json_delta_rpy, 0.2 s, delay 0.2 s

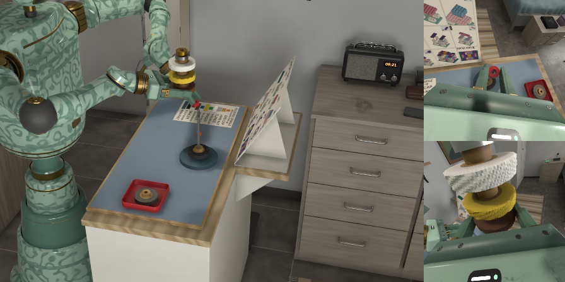R 554 -42 399, 81 54 -25, 56 -83 2, 77. L 529 142 255, 72 -24 -65, -32 -95 0, 23. Base. Camera 1062 -1537 1245, -22 80 -55, 96 28 1

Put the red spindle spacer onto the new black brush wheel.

{"right": {"grip": 0.61}, "left": {"position": {"x": 0.8, "y": -0.5, "z": -3.0}, "rotation": {"roll": 0.1, "pitch": 0.3, "yaw": -0.1}, "grip": 0.17}}
